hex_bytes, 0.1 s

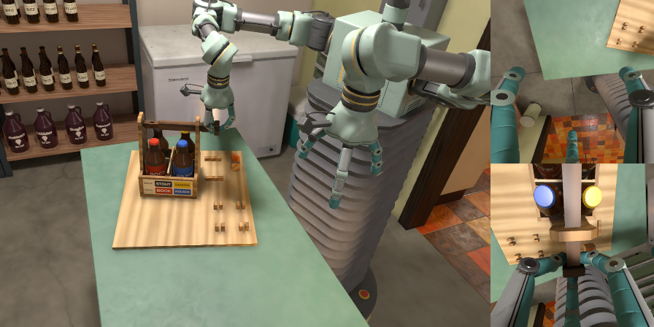R -37 626 991, -2 99 10, 50 -8 86, 18, tips 0 -15 146, 15 9 146, -15 9 146. L 213 449 579, 0 100 1, -71 0 70, 142, tips 0 82 147, 71 -41 147, -71 -41 147. Base. Camera 860, 5 61 79, 100 -8 0

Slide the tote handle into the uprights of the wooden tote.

82D7E97FC800800800FBB800800800800800800800800800800800800800800800000800800800800800800800800800800800800
